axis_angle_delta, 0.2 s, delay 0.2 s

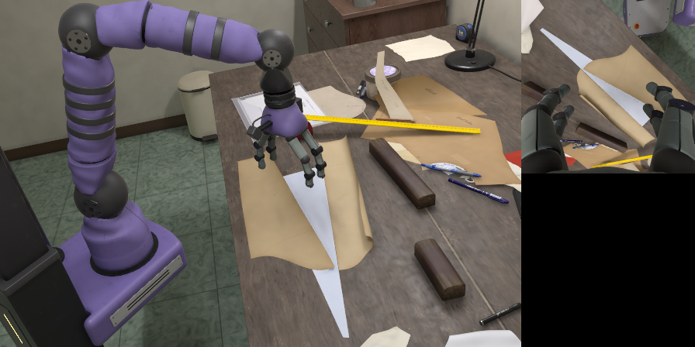R 284 -358 231, 0 0 -100, 10 100 0, 110, tips 18 -63 147, 18 63 147, -18 63 147, -18 -63 147. Camera -413 -919 822, 61 57 -55, 59 -79 -15

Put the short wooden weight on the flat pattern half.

position: 0.8 -3.6 -1.4; rotation: 0.03 -0.02 -1.00 16.0; gripper: 8.5; thumb: 0.0 1.0 0.0; index: 0.0 -1.8 0.0; middle: 0.0 -1.8 0.0; ring: 0.0 1.8 0.0
